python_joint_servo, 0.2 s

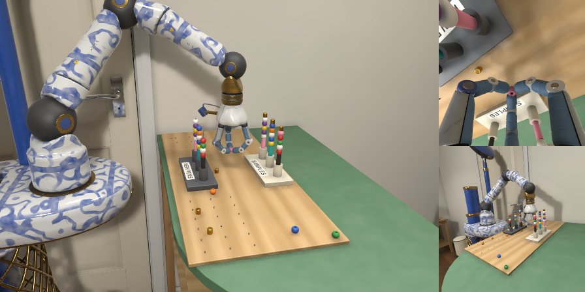R joints -44 39 -55 101 36 60 -50, 522 34 49, 0 0 -100, 90 44 0, 10, tips 0 -13 132, 12 6 132, -11 6 132. Torso joints 488. Base. Camera 275 -876 446, 21 90 -37, 97 -22 1
arm.servo_j([-0.769, 0.674, -0.959, 1.764, 0.631, 1.040, -0.880])
arm.gripper.move(0.010)
arm.move_thumb(0.000, -0.013, 0.132)
arm.move_index(0.012, 0.006, 0.132)
arm.move_middle(-0.011, 0.006, 0.132)
torso.move(0.488)
base.move(0.000, 0.000, 0.000)

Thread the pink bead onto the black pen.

arm.servo_j([-0.782, 0.547, -0.992, 1.779, 0.507, 1.102, -0.990])
arm.gripper.move(0.000)
arm.move_thumb(0.000, -0.011, 0.130)
arm.move_index(0.008, 0.004, 0.129)
arm.move_middle(-0.007, 0.004, 0.130)
